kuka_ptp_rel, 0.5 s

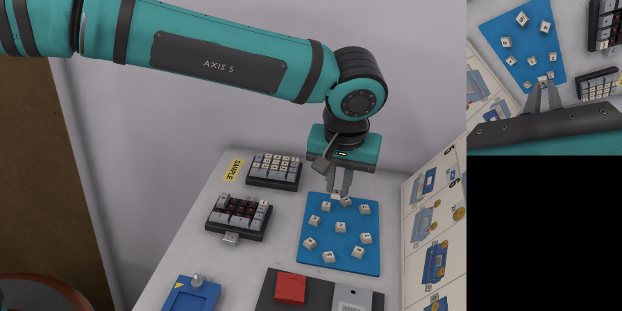R joints -6 12 94 11 69 -69, 782 120 75, 6 19 -98, -95 32 0, 15. Camera 623 -497 566, -4 82 -57, 100 3 -1

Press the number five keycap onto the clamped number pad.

PTP_REL {A1 -2.39, A2 -7.80, A3 8.88, A4 -5.73, A5 -6.17, A6 38.37}
GRIP(11.9)
